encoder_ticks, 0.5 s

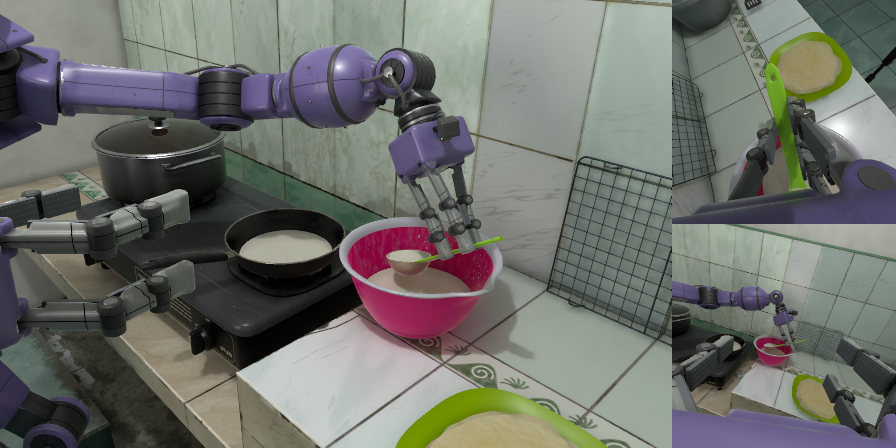R joints 37 51 50 117 -65 76 -31, 521 -306 1116, 56 82 -7, 83 -56 2, 128. L joints 106 43 -43 57 -98 72 -30, 845 18 932, 33 -50 -80, -86 -50 -4, 21. Torso joints 314. Camera 698 -708 1313, -4 89 -45, 100 4 0
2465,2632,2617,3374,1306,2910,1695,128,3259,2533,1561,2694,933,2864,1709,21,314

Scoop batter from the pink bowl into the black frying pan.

2465,2632,2617,3375,1306,2910,1695,128,3380,2448,1486,2527,898,2977,1689,0,314
